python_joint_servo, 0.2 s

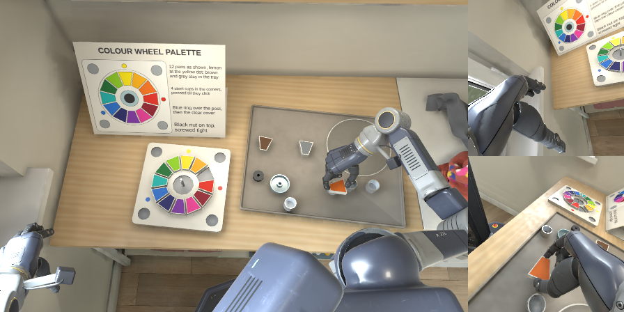R joints 85 69 -92 82 109 -96 -72, 326 -355 831, -34 7 -94, 22 97 0, 26, tips 15 18 124, 15 73 125, 6 45 64, -10 42 57, -22 41 52. L joints -91 -66 144 128 83 -113 20, 316 353 1052, 0 0 -100, -100 0 0, 96, tips 15 12 123, 21 -106 124, 4 -106 125, -13 -107 122, -28 -104 102. Torso joints 527. Base. Camera 70 39 1847, 39 -13 -91, -33 -95 0
right.servo_j([1.491, 1.199, -1.605, 1.429, 1.904, -1.669, -1.262])
right.gripper.move(0.026)
right.move_thumb(0.015, 0.018, 0.124)
right.move_index(0.015, 0.073, 0.125)
right.move_middle(0.006, 0.045, 0.064)
right.move_ring(-0.010, 0.042, 0.057)
right.move_little(-0.022, 0.041, 0.052)
left.servo_j([-1.585, -1.157, 2.522, 2.227, 1.449, -1.976, 0.340])
left.gripper.move(0.096)
left.move_thumb(0.015, 0.012, 0.123)
left.move_index(0.021, -0.106, 0.124)
left.move_middle(0.004, -0.106, 0.125)
left.move_ring(-0.013, -0.107, 0.122)
left.move_little(-0.028, -0.104, 0.102)
torso.move(0.527)
base.move(0.000, 0.000, 0.000)

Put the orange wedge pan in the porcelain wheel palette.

right.servo_j([1.347, 1.176, -1.595, 1.466, 1.892, -1.604, -1.154])
right.gripper.move(0.011)
right.move_thumb(0.016, 0.032, 0.122)
right.move_index(0.016, 0.060, 0.123)
right.move_middle(0.006, 0.045, 0.063)
right.move_little(-0.022, 0.042, 0.051)
left.servo_j([-1.584, -1.155, 2.522, 2.227, 1.449, -1.976, 0.340])
